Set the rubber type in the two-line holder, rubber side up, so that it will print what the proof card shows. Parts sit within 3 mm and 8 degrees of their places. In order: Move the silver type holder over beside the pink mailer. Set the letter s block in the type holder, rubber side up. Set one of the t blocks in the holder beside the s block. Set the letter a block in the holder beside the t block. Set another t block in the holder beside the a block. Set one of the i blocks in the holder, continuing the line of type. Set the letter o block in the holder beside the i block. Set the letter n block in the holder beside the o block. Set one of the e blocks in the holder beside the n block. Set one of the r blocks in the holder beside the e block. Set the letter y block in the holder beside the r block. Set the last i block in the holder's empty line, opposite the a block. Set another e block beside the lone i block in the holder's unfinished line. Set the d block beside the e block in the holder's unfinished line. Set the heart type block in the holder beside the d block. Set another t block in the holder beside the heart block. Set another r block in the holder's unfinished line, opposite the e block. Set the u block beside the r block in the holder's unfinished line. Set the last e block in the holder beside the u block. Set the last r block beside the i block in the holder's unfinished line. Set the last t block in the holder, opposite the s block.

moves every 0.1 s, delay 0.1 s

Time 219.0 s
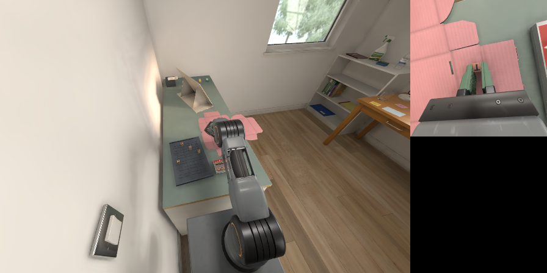C546 R540681407561579510516500401014e522588338 E489546

R500504500
R500505500
R500505500
R500500500
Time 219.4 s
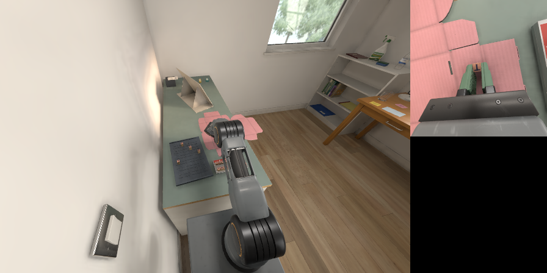C546 R539682407561579510516500401014e522589339 E489546

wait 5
R500500500500500500516
hold
hold
hold
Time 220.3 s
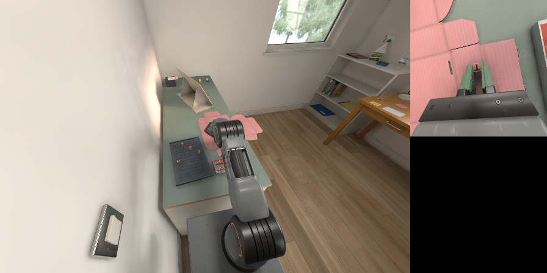C546 R539682407561579510516500401014e522589338 E489546

hold
hold
hold
hold
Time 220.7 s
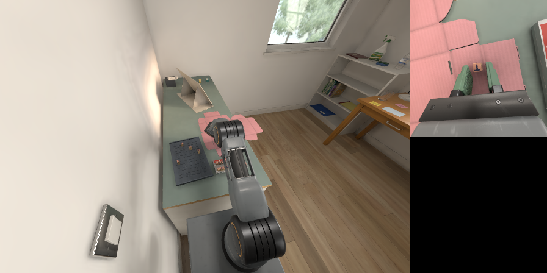C546 R539682407561579510516500401030e522589338 E489546

R498496500
R490486499
R485477498
R489472498
R497475500500500501500
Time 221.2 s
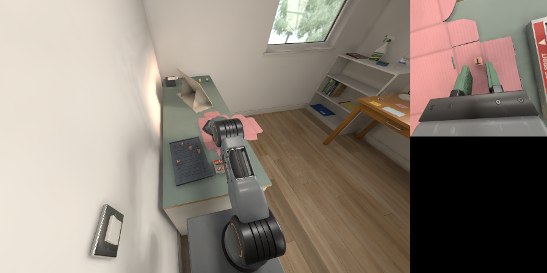C546 R535675406560579510516500401030e520583336 E489546

R502487500500500503500
R504499500499500507500
R506504501498500514500
R507506501497500520500
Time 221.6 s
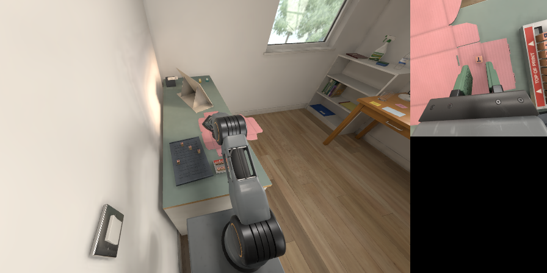C546 R536671406554584509516500401030e524579334 E489546

R509507501496500526500
R510507502495500528500
R510505502496500526500
R507504502498500521500
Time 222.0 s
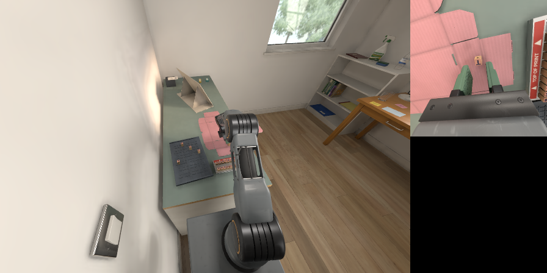C546 R540673407519598503516499401030e535579335 E489546

R504503501499500514500
R503501500499500508500
R501500500
R500500500500500501500
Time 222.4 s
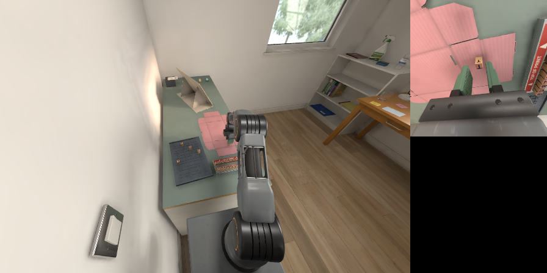C546 R542674407500600500516500401030e539580336 E489546

hold
hold
R500500500499494500491
R500500501499487500500
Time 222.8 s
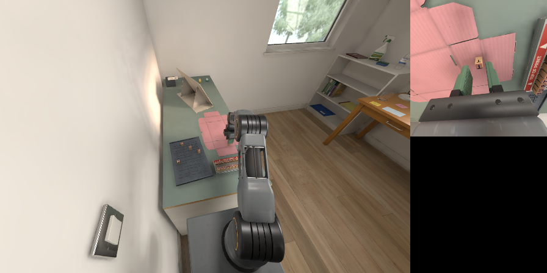C546 R541674407500600500517500402030e539580336 E489546

R499500502500477500500
R499500502500466500500
R499500502500457500500
R499500503500451500500
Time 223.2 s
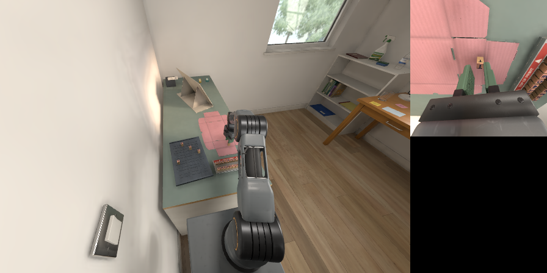C546 R541674408500600500556500417021e539581336 E489546

R499501504500449500500
R499501504501449500500
R499501503501454500500
R499502502500460499500
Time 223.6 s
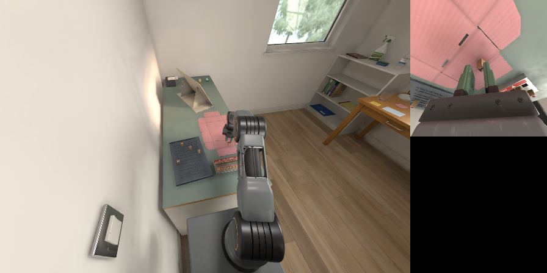C546 R541675410500600500598501478021e539582337 E489546

R499502502500472499500
R500502501500483500500
R501501500500492500500
R500500500
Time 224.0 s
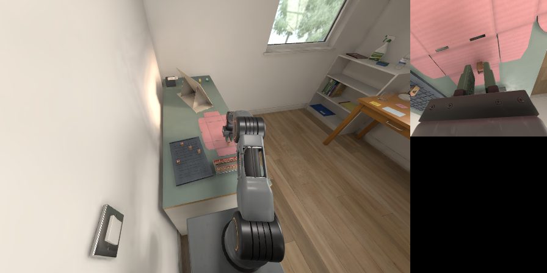C546 R540675410500600500599500515021e539583337 E489546

hold
hold
R501507501
R501514501
